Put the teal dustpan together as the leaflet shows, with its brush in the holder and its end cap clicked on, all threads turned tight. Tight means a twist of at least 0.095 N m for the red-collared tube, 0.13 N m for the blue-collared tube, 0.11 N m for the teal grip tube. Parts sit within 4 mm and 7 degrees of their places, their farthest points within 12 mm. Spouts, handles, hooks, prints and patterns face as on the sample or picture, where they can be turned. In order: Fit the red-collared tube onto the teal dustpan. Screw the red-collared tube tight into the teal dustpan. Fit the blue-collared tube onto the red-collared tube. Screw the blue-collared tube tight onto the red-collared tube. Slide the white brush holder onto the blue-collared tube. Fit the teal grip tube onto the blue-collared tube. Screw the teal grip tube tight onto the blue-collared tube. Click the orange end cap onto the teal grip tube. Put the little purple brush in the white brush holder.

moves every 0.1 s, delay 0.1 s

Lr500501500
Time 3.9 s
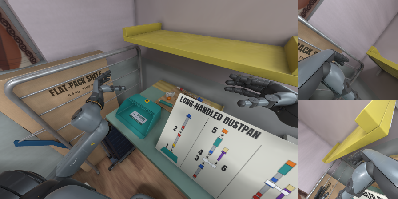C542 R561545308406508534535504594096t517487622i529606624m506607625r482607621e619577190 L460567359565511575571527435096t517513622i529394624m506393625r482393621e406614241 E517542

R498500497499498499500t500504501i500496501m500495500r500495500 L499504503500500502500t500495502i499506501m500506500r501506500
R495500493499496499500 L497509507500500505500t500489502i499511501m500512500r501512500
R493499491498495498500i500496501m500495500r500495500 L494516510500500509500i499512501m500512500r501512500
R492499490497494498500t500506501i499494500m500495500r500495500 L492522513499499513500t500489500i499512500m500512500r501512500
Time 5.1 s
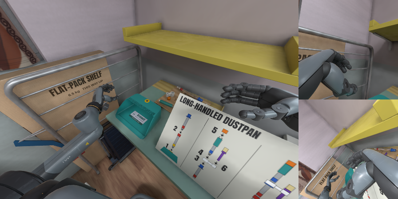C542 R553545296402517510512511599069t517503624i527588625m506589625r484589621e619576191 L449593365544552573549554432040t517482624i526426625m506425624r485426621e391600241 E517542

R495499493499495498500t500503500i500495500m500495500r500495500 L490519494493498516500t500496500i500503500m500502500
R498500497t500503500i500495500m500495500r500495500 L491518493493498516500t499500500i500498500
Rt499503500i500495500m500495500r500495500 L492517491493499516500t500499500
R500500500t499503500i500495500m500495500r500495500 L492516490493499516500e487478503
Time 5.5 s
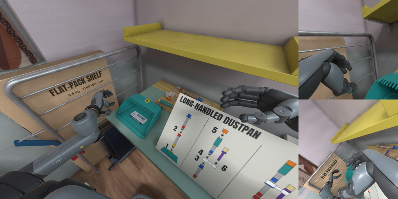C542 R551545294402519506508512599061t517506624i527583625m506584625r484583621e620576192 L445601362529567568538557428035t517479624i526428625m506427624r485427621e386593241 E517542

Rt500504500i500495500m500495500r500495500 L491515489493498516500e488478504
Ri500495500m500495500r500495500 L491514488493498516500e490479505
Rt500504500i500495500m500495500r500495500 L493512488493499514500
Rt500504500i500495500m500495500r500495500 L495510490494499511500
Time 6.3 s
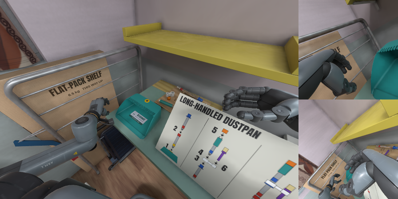C542 R551545294402519506508512599038t517516624i526569625m506571625r485570621e620576192 L439610355503582558522556420036t517479624i526427625m506427624r485427621e380580243 E517542

Rt500505500i500495500m500495500r500495500
Rt500506500i500495500m500495500r500495500
Rt500506500i500495500m500495500r500495500
Rt500506500i500495500m500495500r500495500
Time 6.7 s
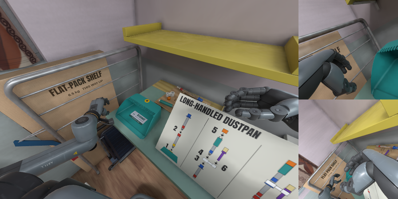C542 R551545294402519506508512599025t517523624i525563625m506564625r486564621e620576192 L440610355503582558522556420036t517479624i526427625m506427624r485427621e380580243 E517542

Rt500506500i499495500m500495500r500495500
Rt500506500i499495500m500495500r500495500
Rt500506500i499494500m500495500r500495500
Rt500506500i499494500m500495500r500495500
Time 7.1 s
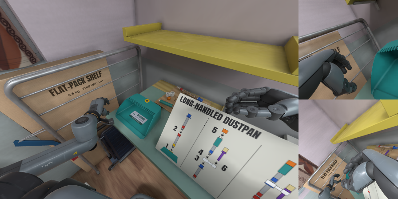C542 R551545294402519506508512599011t517530624i524557625m506558625r486558621e620576192 L440610355503582558522556420036t517479624i526427625m506427624r485427621e380580243 E517542

Rt500506500i499494500m500495500r500495500
Rt500506500m500495500r500495500
Rt500506500m500496500
R500496500t500506499e500493498 L500496500e500494501
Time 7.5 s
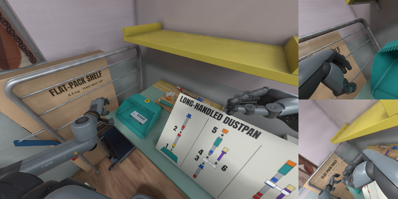C542 R551545294402519506508512599000t517537624i524551625m506552625r487552621e620576192 L440610355503582558522556420036t517479624i526427625m506427624r485427621e380580243 E517542

R500490500t500503499i500499499e500487498 L500490500e500488501
R500484500t501513496i499493497m500496498e500483499 L500484500e500483500
R500478500t503526489i499485493m500492496e500479500 L499479500e500479500
R500474500t504528486i499484492m500492495e501476501 L500474500e499476500
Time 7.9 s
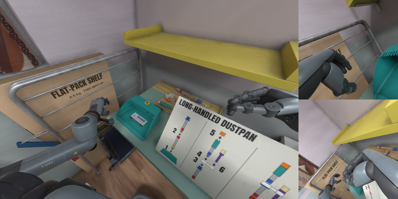C542 R551545294402519506508512599000t516542623i524551625m506550624r487551621e620575191 L439610355503582558522556420036t517479624i526427625m506427624r485427621e380580244 E517542

R500473500t503518492i499488495m500495497e501476502 L500473499e499477501
R500478500t502508496i499493497m500498499e501480501 L500478499e500480500
R500481500t501500499i500498499m500501500e500482500 L500481500e500482500
R500482500t500498500i500499500e499482499 L500482500e500482501
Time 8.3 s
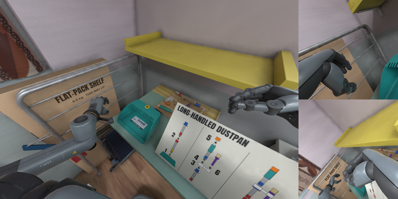C542 R551543294402519506508512599000t516542622i524551625m506550624r487551621e620574192 L439608355503582558522556420036t517479624i526427625m506427624r485427621e379579244 E517542

R500481500e500481499 L500481500e500481501
R500482500e499482499 L500482500e500482500
R500482500e499482499 L500482500e501482500
R500480500e499480500 L500480500e500480500
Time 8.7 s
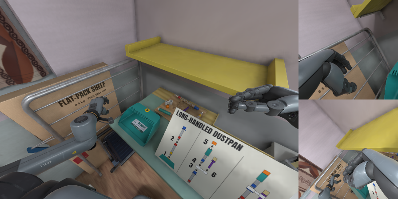C542 R551544294402519506508512599000t516540623i524552625m506551624r487551621e620575192 L439609355503582558522556420036t517479624i526427625m506427624r485427621e379580244 E517542

R500478500e500479500 L500478500e500479501
R500479500t501502499m500499500e500480500 L500479500e500479501
R500481500i500498499e500480499 L500480500e500480500
R500484500e499482498 L500483500e500481500
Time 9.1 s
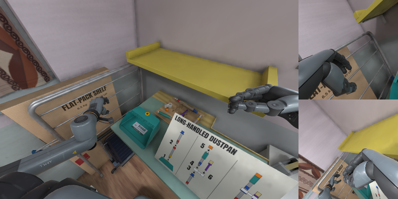C542 R551544294402519506508512599000t516540622i524551625m506550624r487551621e620574192 L439608355503582558522556420036t517479624i526427625m506427624r485427621e379580244 E517542

R500489499e498486497 L500489500e501484500
R500495500t500502500 Le501492500
hold
hold
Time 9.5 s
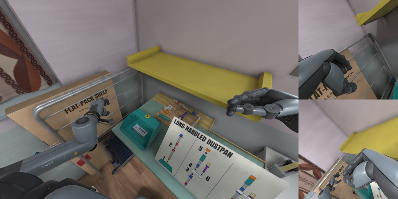C542 R551546294402519506508512599000t516540623i524551625m506550624r487551621e620576191 L439611355503582558522556420036t517479624i526427625m506427624r485427621e380580244 E517542

R500499500 L500499500
hold
B500500499
B500500492
B500500478
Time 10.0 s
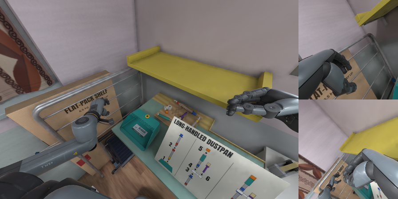C542 R551545294402519506508512599000t516540623i524551625m506550624r487551621e619575191 L439610355503582558522556420036t517479624i526427625m506427624r485427621e380580244 E517542

L501499500 B500500461
L502499500 B500500447
R502500499t501503500i500497499 B500500438
B500500432
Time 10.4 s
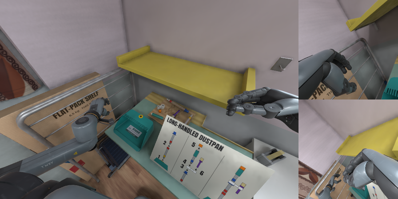C542 R551545294402519506508512599000t516540623i524551625m506550624r487551621e620575191 L440610355503582558522556420036t517479624i526427625m506427624r485427621e380580244 E517542

L501500500 B500500429
R500499499 B500500429
B500500433
B500500441
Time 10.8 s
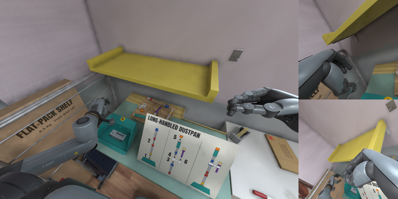C542 R552545293402519506508512599000t516541623i524552625m506550624r487551621e619576188 L440610355503582558522556420036t517479624i526427625m506427624r485427621e380580247 E517542

Ri500498499 B500500453
R499500500t501502499 L499500500 B500500467
R498500501 L498500500 B500500482
hold
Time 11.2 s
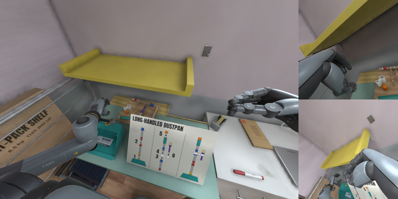C542 R551545294402519506508512599000t516541623i524552625m506550624r487551621e619576191 L440610355503582558522556420036t517479624i526427625m506427624r485427621e379580245 E517542

Rt500502499 L498500500
hold
hold
R500500500
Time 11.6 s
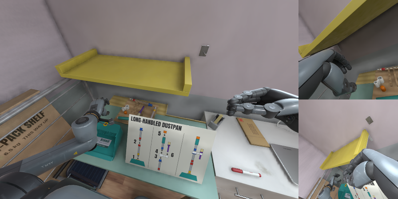C542 R551545294402519506508512599000t516541623i524552625m506550624r487551621e620575191 L439610355503582558522556420036t517479624i526427625m506427624r485427621e380580244 E517542

hold
hold
E506498
Rt501502500i500497499 E524492
E544486
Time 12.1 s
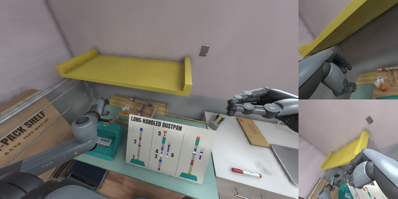C542 R552545293402519507510512599000t516541623i524552625m506550624r487551621e619575190 L441610355504582558521556420036t517479624i526427625m506427624r485427621e380580245 E517542

E551484
E538488
hold
hold
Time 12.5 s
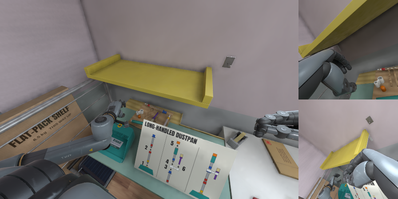C539 R562547283405519524527512596000t516541623i524552625m506550624r487551621e610577169 L464611363513582556507556417036t517479624i526427625m506427624r485427621e384582265 E527539

hold
hold
hold
hold
Ri500498499 L503506498499502501500
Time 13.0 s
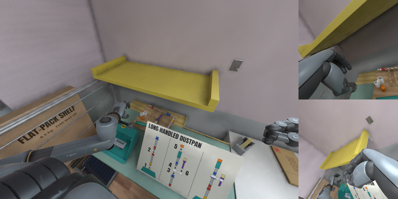C538 R564547281406519527529512595000t516541623i524552625m506550624r487551621e609577166 L468612364515582556505556417036t517479624i526427625m506427624r485427621e385582268 E529538

Rt500502499 L507513496497505503500
L510520494495508504500
L513525493494509505500e499493511
Rt501502500i500497500 L515528491493510505500e500493514
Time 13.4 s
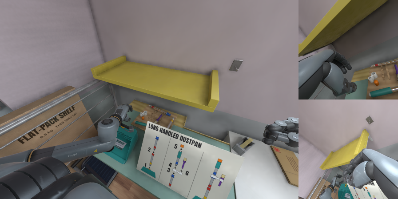C538 R564547281406519527529512595000t516541623i524552624m506550624r487551621e609577166 L472620362515586549493550414036t517479624i526427625m506427624r485427621e385580271 E529538

L516529491493511505500e501494515
Ri500497499 L516530491493512506500
Rt501503499 L516530491492512506500
L515528491492511505500
